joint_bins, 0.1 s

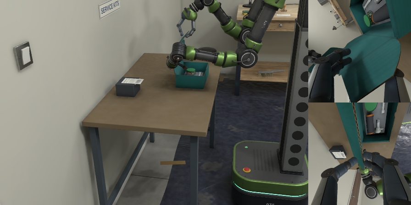R joints -30 20 120 -15 -87 -146, 559 43 1103, 23 29 -93, -97 11 -20, 13, tips 0 -14 143, 12 16 145, -12 16 145. L joints 12 15 88 43 -84 -118, 594 117 975, 3 -97 -24, 58 21 -79, 39, tips 0 29 145, 12 -29 146, -12 -26 146. Torso joints 657. Base. Camera 270 1984 1596, 22 -88 -43, -97 -22 -4

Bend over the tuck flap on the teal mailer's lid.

143 129 130 145 125 124 26 128 118 132 128 136 130 128 135 130 128 127 134 124 131 121 73 128 129 128 128 128 128 128 127 129 128 128 128 128
